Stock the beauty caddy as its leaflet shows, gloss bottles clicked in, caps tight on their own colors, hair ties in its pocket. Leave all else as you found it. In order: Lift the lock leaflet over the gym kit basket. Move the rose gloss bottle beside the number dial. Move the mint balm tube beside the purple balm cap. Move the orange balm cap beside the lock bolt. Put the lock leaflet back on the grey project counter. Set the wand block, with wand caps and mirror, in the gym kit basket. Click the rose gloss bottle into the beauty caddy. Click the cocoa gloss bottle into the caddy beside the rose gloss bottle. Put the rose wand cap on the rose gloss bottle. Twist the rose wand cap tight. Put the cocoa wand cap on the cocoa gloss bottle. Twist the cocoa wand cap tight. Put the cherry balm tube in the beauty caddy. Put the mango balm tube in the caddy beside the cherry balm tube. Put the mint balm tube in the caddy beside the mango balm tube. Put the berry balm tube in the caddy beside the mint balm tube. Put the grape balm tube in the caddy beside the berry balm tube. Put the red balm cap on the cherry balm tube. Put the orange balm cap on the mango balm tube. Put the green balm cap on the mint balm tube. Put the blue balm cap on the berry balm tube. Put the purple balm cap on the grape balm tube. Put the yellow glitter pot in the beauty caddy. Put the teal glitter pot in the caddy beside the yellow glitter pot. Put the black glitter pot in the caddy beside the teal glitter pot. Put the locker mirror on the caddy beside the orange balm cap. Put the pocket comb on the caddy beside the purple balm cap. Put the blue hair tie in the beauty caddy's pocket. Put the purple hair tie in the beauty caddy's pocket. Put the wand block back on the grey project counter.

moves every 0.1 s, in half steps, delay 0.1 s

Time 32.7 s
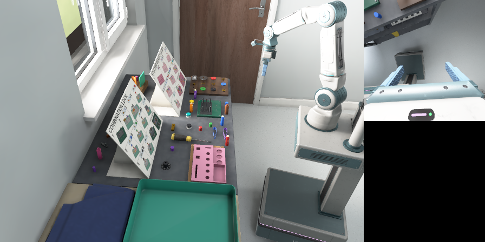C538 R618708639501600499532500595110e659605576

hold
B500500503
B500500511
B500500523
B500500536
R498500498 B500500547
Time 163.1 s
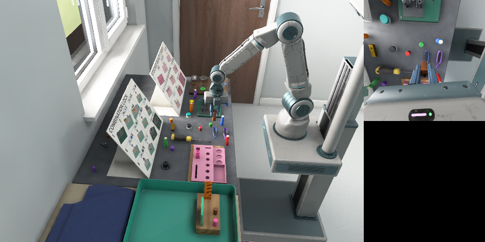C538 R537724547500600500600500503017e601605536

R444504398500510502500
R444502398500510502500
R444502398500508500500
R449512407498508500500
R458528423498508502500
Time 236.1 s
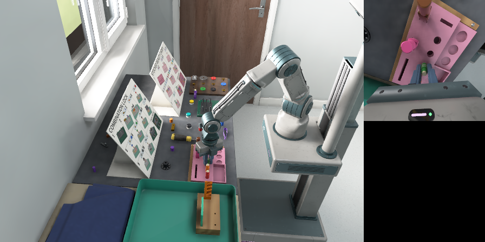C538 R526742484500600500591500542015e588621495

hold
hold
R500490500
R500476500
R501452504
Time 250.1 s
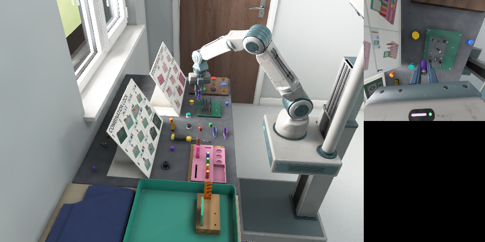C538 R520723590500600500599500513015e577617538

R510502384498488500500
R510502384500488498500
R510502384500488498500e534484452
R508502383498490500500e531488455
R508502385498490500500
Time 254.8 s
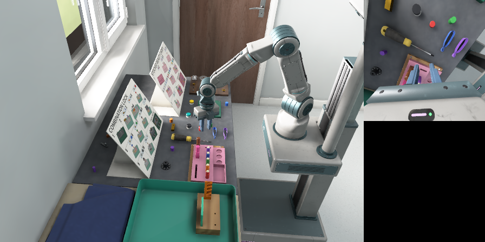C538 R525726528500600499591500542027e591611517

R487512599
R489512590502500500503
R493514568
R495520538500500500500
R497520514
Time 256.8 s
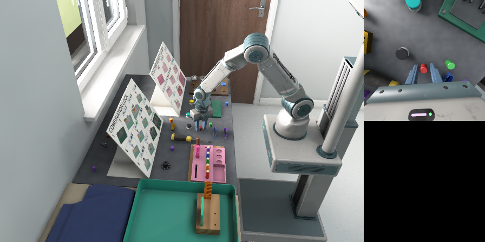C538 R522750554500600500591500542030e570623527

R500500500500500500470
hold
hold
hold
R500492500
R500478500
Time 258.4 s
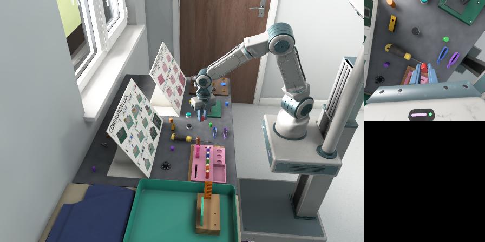C538 R522722537500600500591500542017e591611520

R502500393
R502500393
R502500393
R503500391
R503500391
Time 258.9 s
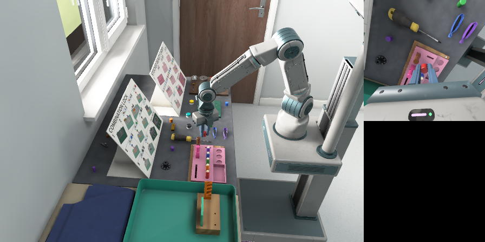C538 R523723505500600501591500542017e594612508

R504500393
R504500393
R502500393498500500500
R501504398
R502510413
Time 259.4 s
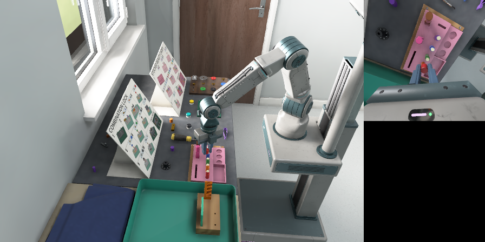C538 R524723476500600500591500542017e594617496

R503518440
R502528470
R500526490
hold
hold
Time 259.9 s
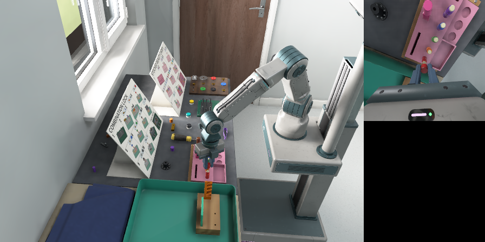C538 R524728465500600500591500542017e593621491

R500500502
hold
hold
R500510500e500506490
R500520500
R500524500
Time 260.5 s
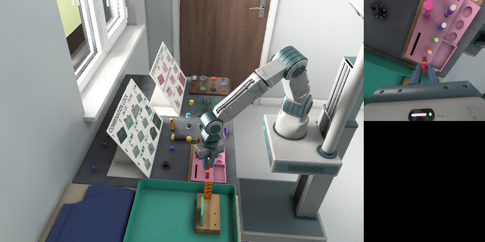C538 R524730465500600500591500542017e592622490

R500522502
R500520500
R500520500
R502520500
R500520502
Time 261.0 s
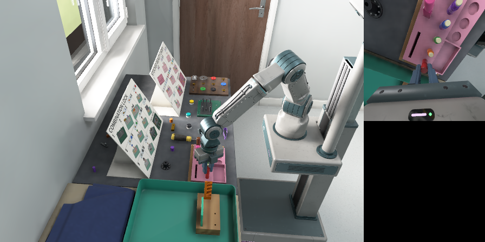C538 R524735465500600500591500542017e590624488

R500520502
R500522502
R500516500
R500508500
R500500500
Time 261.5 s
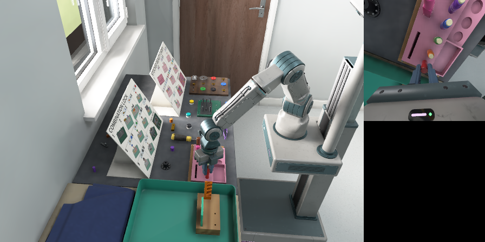C538 R524737465500600499591500542017e590624488

R500494502
R500494502
hold
R500498500
hold
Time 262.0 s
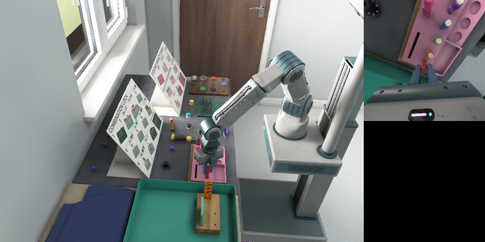C538 R524736466500600500591500542017e590624489

hold
R500502500
R500506500
R500506500
hold
hold
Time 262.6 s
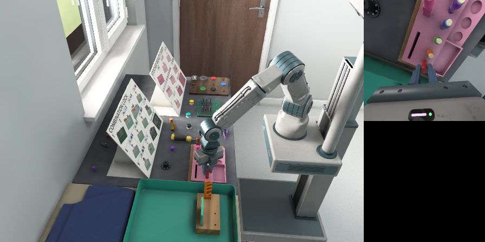C538 R524736466500600500591500542017e590624488

R500502500500500500510
R500502500500500500508
hold
hold
R500490502
R500476500
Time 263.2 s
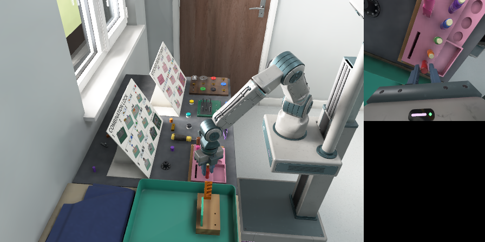C538 R524737465500600500591500542025e590624488

R499456504
R495434513
R487432534
R476452561
R468478583
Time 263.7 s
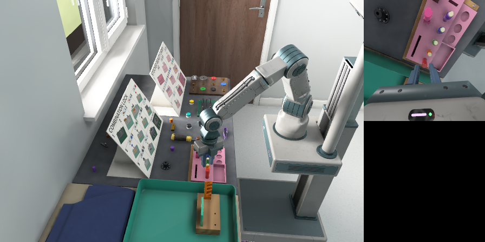C538 R523724469500600500591500542025e594619493

R463498597
R460506600
R460510602
R460508602502500500503
R460508600
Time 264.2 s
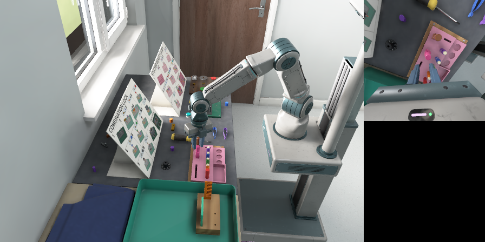C538 R513723493500600500591500542025e587618503

R460508600
R462510603
R462508603e461516531
R460508600e459520531
R460508600
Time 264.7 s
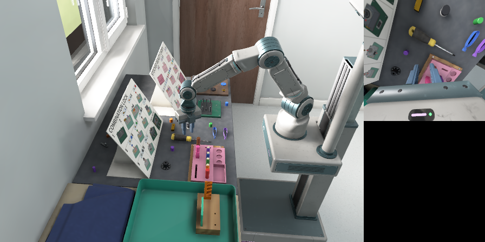C538 R503725520500600500591500542028e577621512

R460508602
R460508602
R460508600
R460508600
R462508601
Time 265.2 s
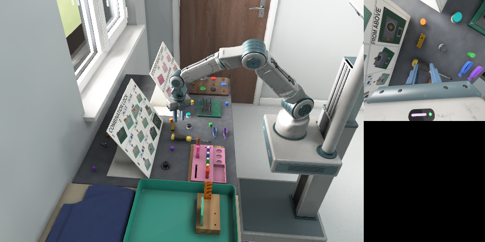C538 R492727547500600500591500542028e566627523

R463508595
R467508587
R475514566500500502503
R487520538
R493518513
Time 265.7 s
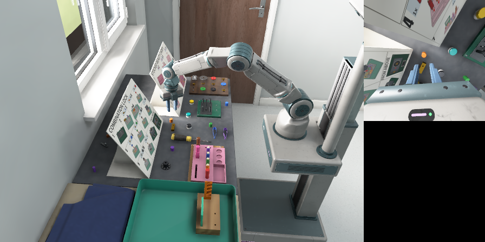C538 R483730570500600500591500542028e556637536

R498510502
hold
hold
hold
hold
hold
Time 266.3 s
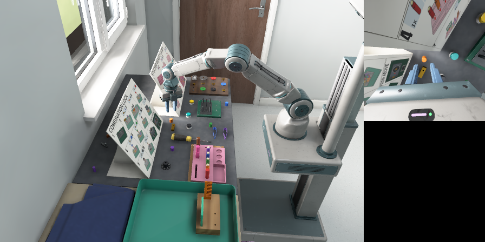C538 R482732572500600500591500542031e555638537

R500512498
R498530498
R498552498
R500564500
R502562500
R500548500
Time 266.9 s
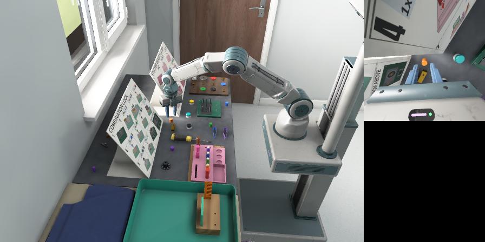C538 R482744572500600500591500542031e551644538

R500532500
R500520500
hold
R500502500
hold
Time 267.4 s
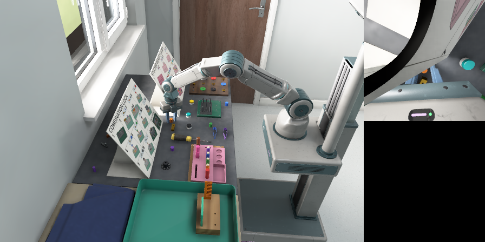C538 R482750572500600500591500542031e550646538

hold
R500500500500500500469
hold
hold
hold
R500492500
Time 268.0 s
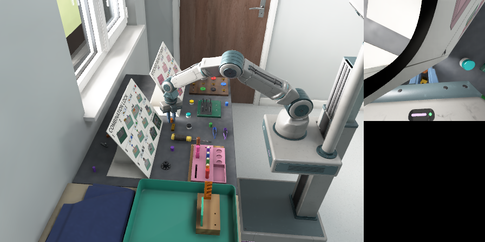C538 R482750572500600500591500542017e550646538

R500478500
R500452500e512482488
R502428498e519470487
R507416485
R515418466
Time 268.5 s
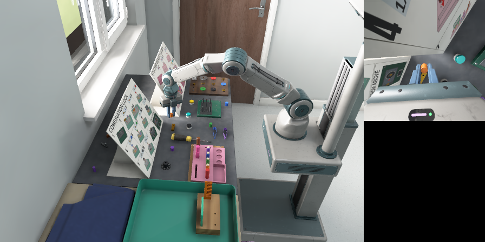C538 R483736571499600500591501542017e554639536

R525438442
R536464417500500498500
R543482404
R544488400
R544490400
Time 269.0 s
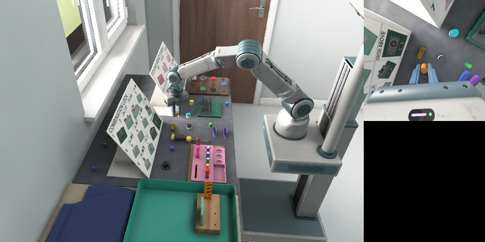C538 R491727552500600500591500542017e563629527

R544492400
R544492400
R544490400
R546490401
R546490399
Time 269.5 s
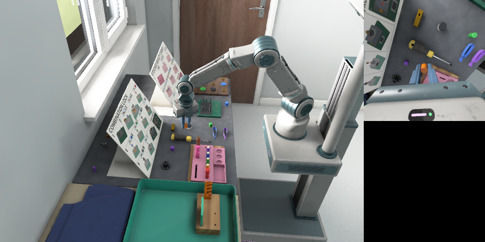C538 R503724526500600500591500542017e576621515

R544492400
R544492400
R544490400
R544490400
R544490400
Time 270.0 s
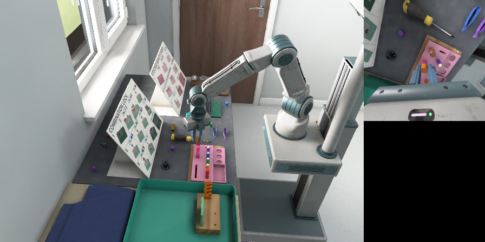C538 R514722499500600501591500542017e587616506

R544492400e537498466
R540502410e527504464
R532520427
R521534453498500500500
R510538478
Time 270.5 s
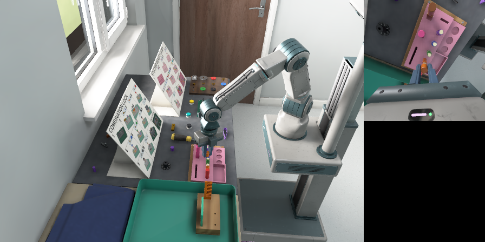C538 R525725476500600500591500542017e595617497

R503528494
R500514500
hold
hold
hold
R500510500
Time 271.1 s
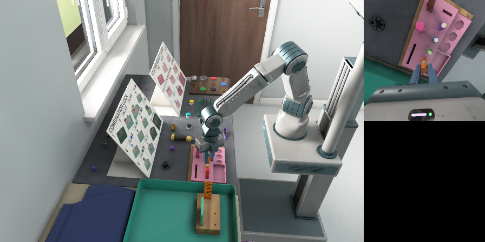C538 R525728475500600500591500542017e594618495

R500518500
R500524500
R500522500
R500520500
R500518500
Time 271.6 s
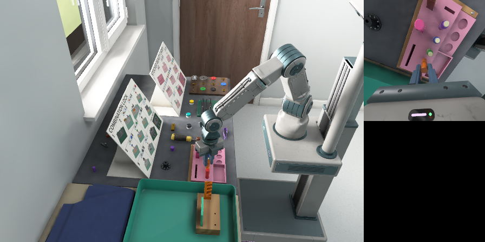C538 R525734475500600500591500542017e591620494

R500518500
R500520502
R502520502
R502522500
R500516500
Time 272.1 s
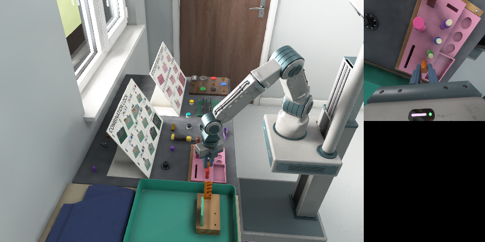C538 R525737475499600499591501542017e590621493

R500506500
R500500500
R500494500
R500492500
hold
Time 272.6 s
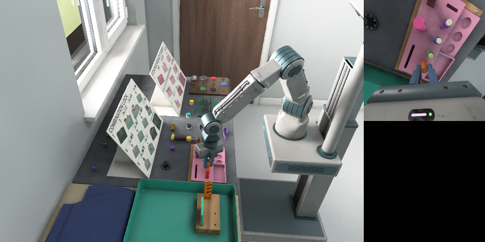C538 R525736475500600500591500542017e591621493

hold
hold
R500504500
R500508500
hold
hold
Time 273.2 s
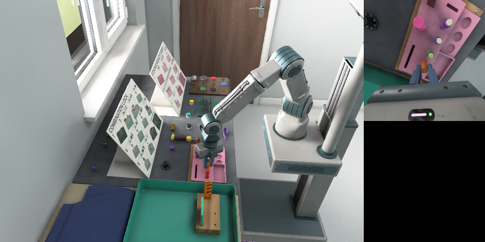C538 R525736475500600500591500542017e590621493

hold
R502502500500500500510
R502502500500500500507
R500500500
hold
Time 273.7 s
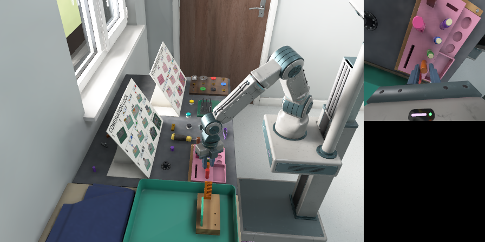C538 R525737475500600500591500542024e590621493

R500492502
R500478502
R500462510
R503452525
R507460550
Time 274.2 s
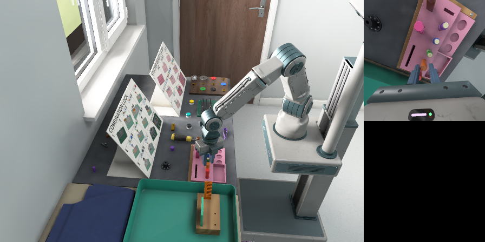C538 R525730477500600500591500542024e593618496

R511482580
R511500600500500500503
R512506608
R514506609
R514508609
